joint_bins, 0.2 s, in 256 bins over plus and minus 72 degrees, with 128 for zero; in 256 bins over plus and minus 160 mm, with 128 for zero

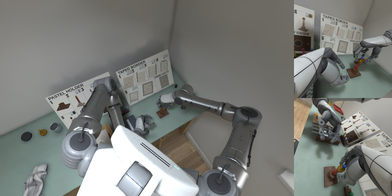R joints 65 38 -85 100 90 -40 -35, 555 -6 108, 2 -1 -100, -17 99 -1, 31, tips 15 27 134, 26 74 135, 6 74 135, -11 44 72. L joints 67 25 -140 124 -13 -106 -150, 431 53 112, 49 -58 -64, -76 -64 0, 13, tips 15 -30 134, 17 -71 136, 7 -47 80, -11 -43 71. Torso joints 822. Base. Camera 57 -23 1139, 46 13 -88, 28 -96 0

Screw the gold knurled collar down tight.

130 119 134 112 149 102 83 75 128 128 128 128 128 128 128 128 128 128 128 128 128 128 128 128 128 128 128 32 128 128 128 128 128 128 128 128 128 128 128 128 128 128 128 128
